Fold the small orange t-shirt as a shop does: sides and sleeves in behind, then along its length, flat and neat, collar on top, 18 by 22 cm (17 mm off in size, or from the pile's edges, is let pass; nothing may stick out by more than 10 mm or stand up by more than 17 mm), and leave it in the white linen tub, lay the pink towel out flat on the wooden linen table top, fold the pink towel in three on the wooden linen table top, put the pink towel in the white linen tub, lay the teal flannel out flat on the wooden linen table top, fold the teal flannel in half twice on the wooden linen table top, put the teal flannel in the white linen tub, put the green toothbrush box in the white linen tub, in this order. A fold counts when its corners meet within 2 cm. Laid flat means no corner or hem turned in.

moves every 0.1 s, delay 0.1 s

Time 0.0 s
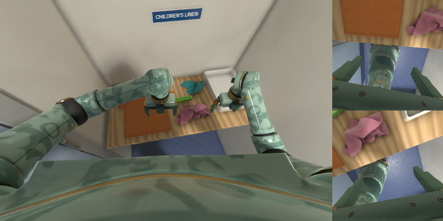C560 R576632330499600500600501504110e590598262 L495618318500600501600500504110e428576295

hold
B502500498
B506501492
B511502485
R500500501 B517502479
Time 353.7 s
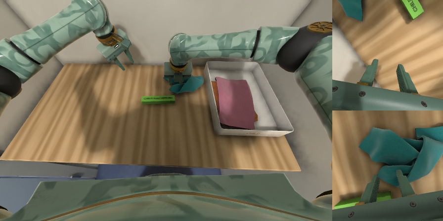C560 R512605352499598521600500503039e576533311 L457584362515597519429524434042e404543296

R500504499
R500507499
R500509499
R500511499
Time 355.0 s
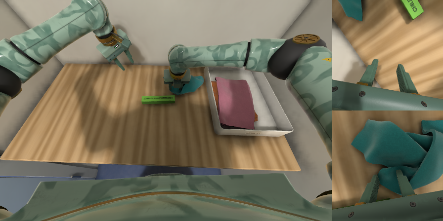C560 R512614352500598521600499503039e575538311 L457584362515597519429524434042e404543296

R501502499499500496490
R502502499
R502502499500500500497
R503502499
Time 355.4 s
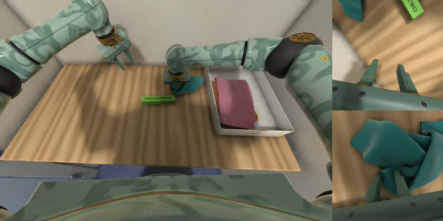C560 R512614352504598521600495504029e573538311 L457585362515597519429524434042e404543296

R503502499
hold
hold
hold
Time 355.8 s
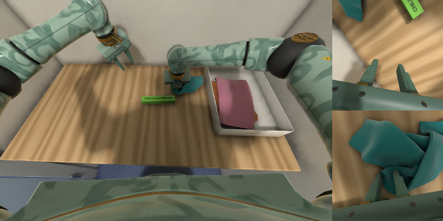C560 R513614352503598521600496504026e574538311 L457584362515597519429524434042e404543296

R503502499499500500495
R504502500499500500490
R504502500
R503502500500500500495
R504502499
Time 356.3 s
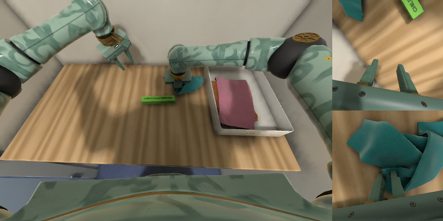C560 R514614352503598521600496504016e574538311 L457584362515597519429524434042e404543296

R504502499500500500497
R504502500
R503502500
hold
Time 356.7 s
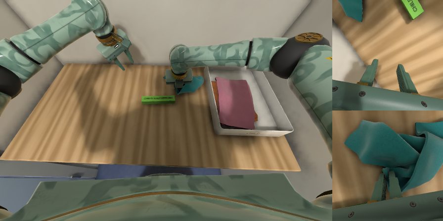C560 R515614352503598521600496504009e575538310 L457584362515597519429524434042e404543296

R502502499500501500495
R502502499500501500495
hold
hold
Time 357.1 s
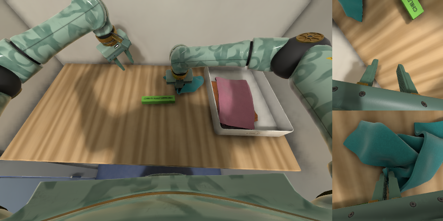C560 R515614352503598521600496503007e576537310 L457584362515597519429524434042e404543296

R502503500
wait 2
R501499499499499500500
R501496498500498501500
R501493497500498501500
R500490496500498501500
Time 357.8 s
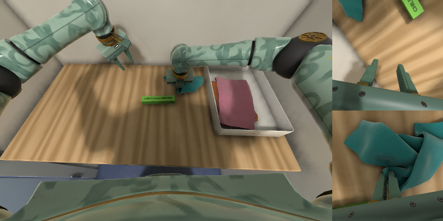C560 R516613352502598521600496505007e577537310 L457584362515597519429524434042e404543296

R499488496501497501500 L502500500500501501500
R500488495501497501500 L505501501500503502500
R500488493500497501500 L507501501500504503500
R500488492500496502500 L508502501499504503500
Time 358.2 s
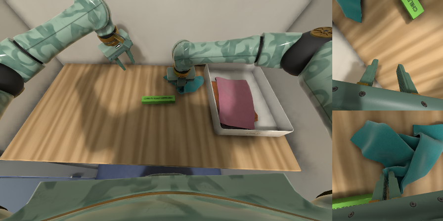C560 R516608350500598522600498509007e579535310 L458585363514597518426523436042e405542297

R500488490501494502500 L509503501499504504500
R500490488501493501500 L511504502499505505500
R501491486500492500500 L513504503500505505500
R502492485500490500500 L515505503500506505500
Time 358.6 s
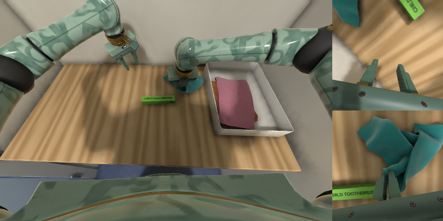C560 R516604345496597523598500518006e584532309 L463586364509598516421517441042e410542300

R503492483501490501500 L518506503499507506500
R504493482501491501500 L521507504499508507500
R504494482501491500500 L523508505499508507500
R504495481500491500500 L524509505499508507500
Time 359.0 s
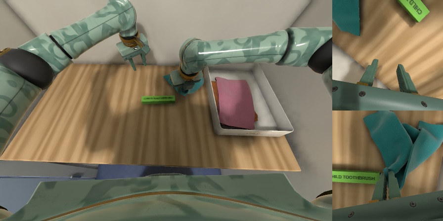C560 R517601338492597523595500532006e589531307 L471589366501599514414508450042e421542303

R504497482500493500500 L525510506500509506500
R504498484500494500500 L526510506502510505500
R504498486500494500500 L527511507505511504500
R504498487500495500500 L528511508507511503500
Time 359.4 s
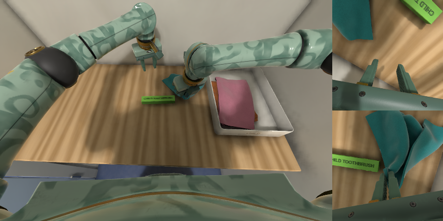C560 R519599331489597523591500541006e594530305 L482594368495599514407500462042e435542306

R503499488501496500500 L528511507508510502500
R502500490500496500500 L527511507508509501500
R501500494 L525511506506509501500
L522510506506508501500
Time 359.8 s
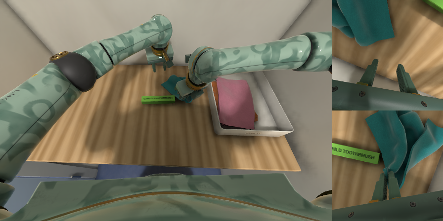C560 R520599327487597523588500547006e597530304 L493599372494597525403500477042e446545306

R500499499 L520509505505507500500
L517508504504506500500
L515506503504505501500
L514505503504504501500
